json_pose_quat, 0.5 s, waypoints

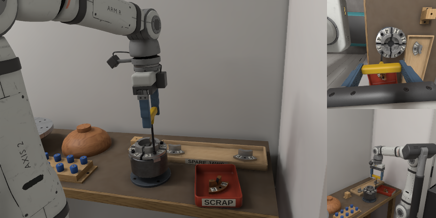R 393 -64 201, -1 0 -100, 99 12 -1, 81. Camera -198 -310 438, 89 32 -32, 31 -95 -8
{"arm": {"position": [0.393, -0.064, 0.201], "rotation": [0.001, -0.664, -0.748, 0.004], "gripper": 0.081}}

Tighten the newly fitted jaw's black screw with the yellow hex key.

{"arm": {"position": [0.394, -0.064, 0.198], "rotation": [0.001, -0.440, -0.898, 0.004], "gripper": 0.072}}
